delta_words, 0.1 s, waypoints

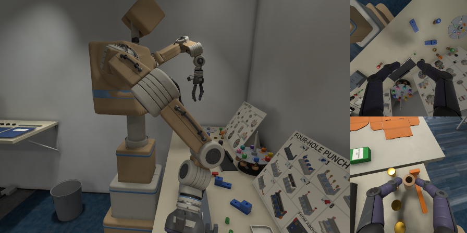R 3 441 274, -22 72 -66, -95 0 32, 27, tips 0 -22 146, 0 22 146. L 149 192 1187, 0 100 -1, 63 0 78, 36, tips 0 27 146, 0 -27 146. Base. Camera 1291, 0 26 97, 100 -1 0

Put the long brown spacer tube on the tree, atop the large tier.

R left 1 away 1 tipaway 0 close 22t500512496i500483494 L right 0 ccw 1 open 1t500500500i500500500 B500500500
